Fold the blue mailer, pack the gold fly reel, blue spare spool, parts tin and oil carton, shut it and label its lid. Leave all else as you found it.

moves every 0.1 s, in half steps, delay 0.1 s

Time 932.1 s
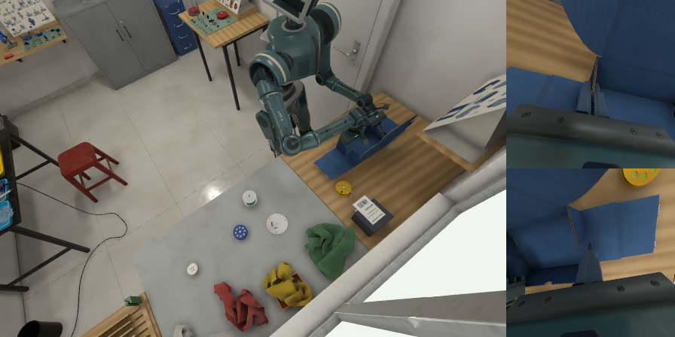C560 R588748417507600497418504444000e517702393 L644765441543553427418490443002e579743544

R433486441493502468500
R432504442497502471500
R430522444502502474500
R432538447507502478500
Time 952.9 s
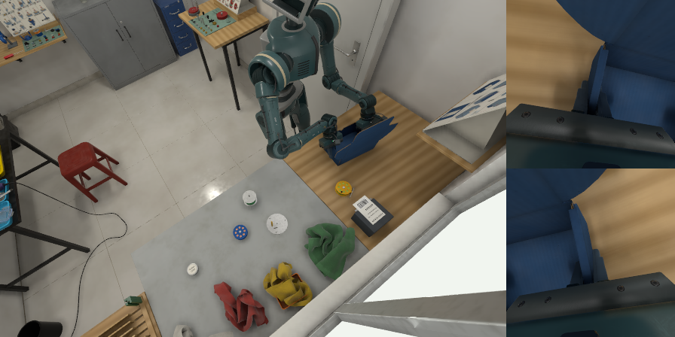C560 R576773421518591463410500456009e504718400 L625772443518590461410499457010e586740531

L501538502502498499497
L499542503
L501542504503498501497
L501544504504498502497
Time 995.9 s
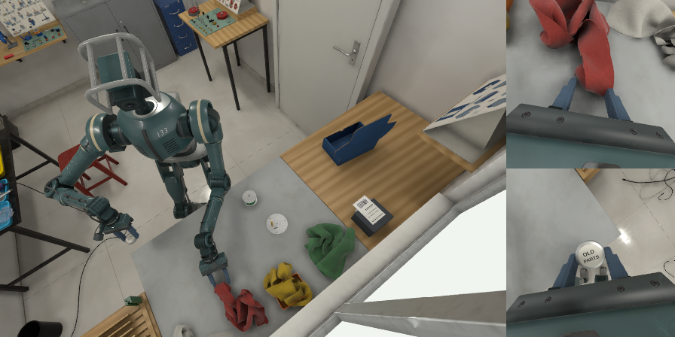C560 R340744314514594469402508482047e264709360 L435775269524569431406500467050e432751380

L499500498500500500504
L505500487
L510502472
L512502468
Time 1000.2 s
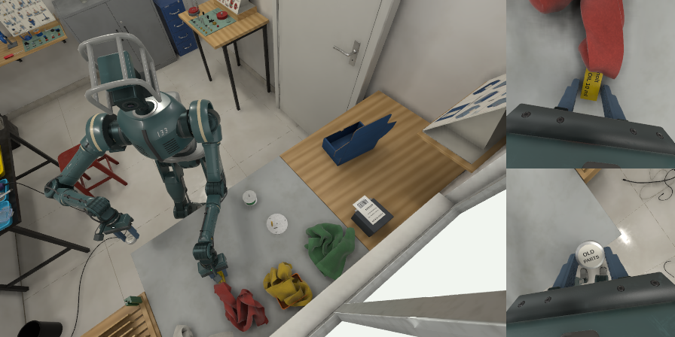C560 R340744314514594468402508482047e264709360 L432776277509596473405500467040e430740365

hold
hold
hold
L502500499500500500478
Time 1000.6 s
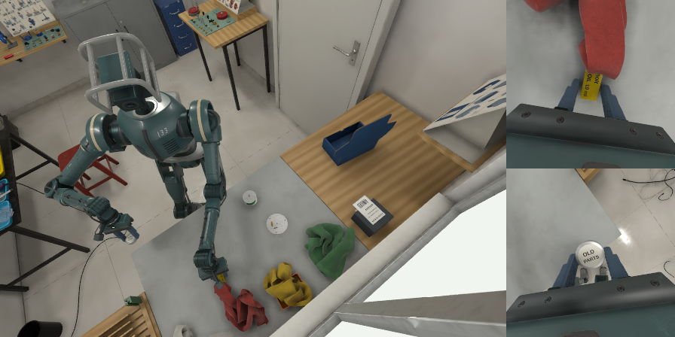C560 R340744314514594469402508482047e264709360 L432776277506598482405500468040e430736361

hold
hold
hold
hold
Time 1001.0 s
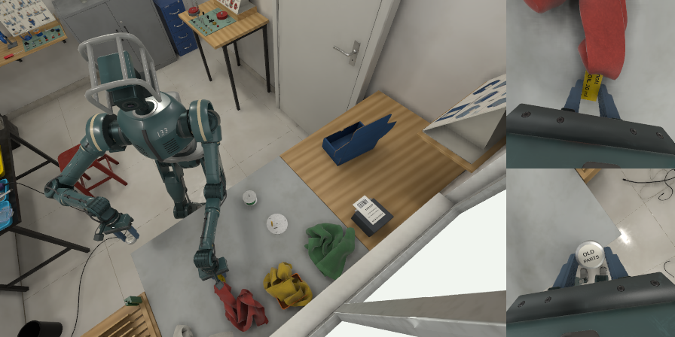C560 R340744314514594469402508482047e264709360 L433776277506598482405500468027e430736361

hold
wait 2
R497500502498504501500 L495454506
R493502505498508501500 L487414513497504499500
R492504506498510501500 L479420519492516503500
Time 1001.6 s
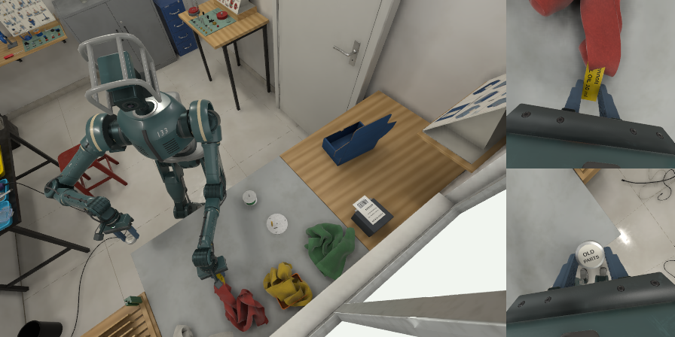C560 R339744314513594468402508484047e264709360 L432769278506598482405500468027e430736361

R491504504499510503500 L473450524491526504500
R491502504499510503500 L471474525488532503500
R493502505499510503500 L471486522485534503500
R493502505499510503500 L471490522485534506500
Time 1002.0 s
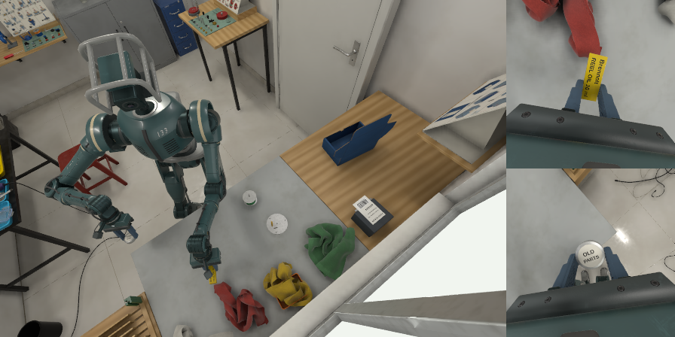C560 R337744315509594466401506491047e264709360 L426759283499596473401496488027e429739364

R493502505499508503500 L471490522486534505500
R492504506499508503500 L471490522486534505500
R491504504499510503500 L471490522486534505500
R492502503499510503500 L471492522486534505500
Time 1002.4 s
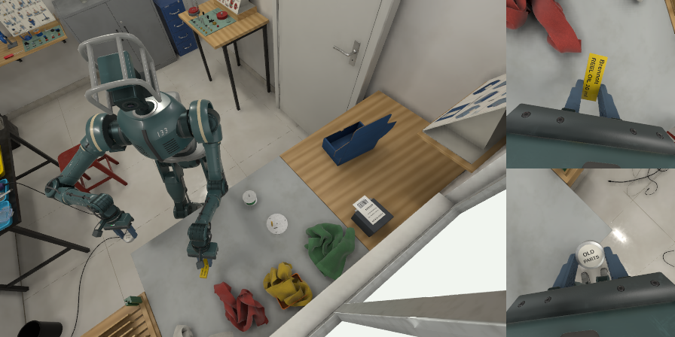C560 R336745316505594465400504498047e264710361 L420757288487592463401492514027e430745371

R493502505498508501500 L470490523485534503500
R492502506498508501500 L470490523485534503500
R491502504499510503500 L473490524486534505500
R492502503499510503500 L473490524485534506500
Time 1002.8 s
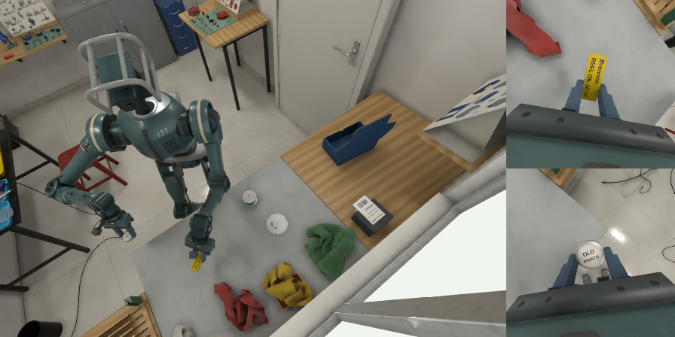C560 R334746317501593464400503505047e264710361 L413755293475587458409493541027e432749377

R493502505499508503500 L471490525485534506500
R492502506499508503500e499494498 L469490526486534505500
R493502505499510503500 L471490525486534505500
R492502503499510503500 L471490525486534505500
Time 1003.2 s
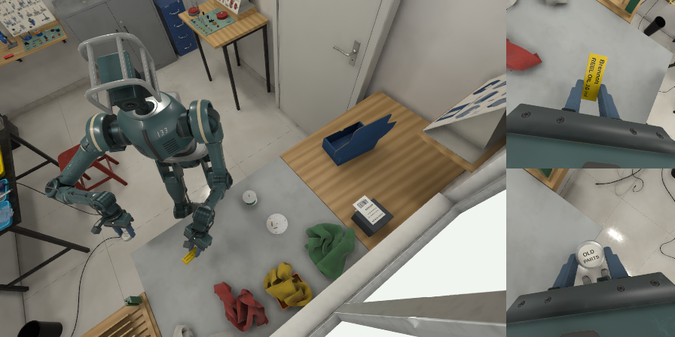C560 R332746318496593464401501512047e264710361 L407752299461581457423496563027e434752383

R493504505499508503500 L473490524488532503500
R495502503 L483494514492520503500
R498500501500502500500
L500500500
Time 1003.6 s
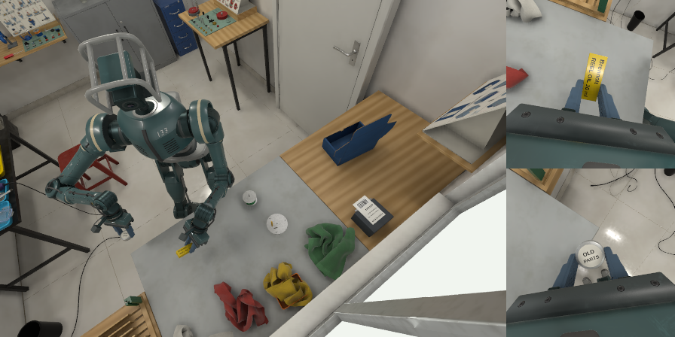C560 R331747318493593463401500517047e264710361 L402750303451577459436500577027e436753385

hold
R500498500 L500498500
R500490500e500490500 L500490500e496492501
R500474500e500474500 L500474500e496476501
R500458500e500460500 L500458500e499462498
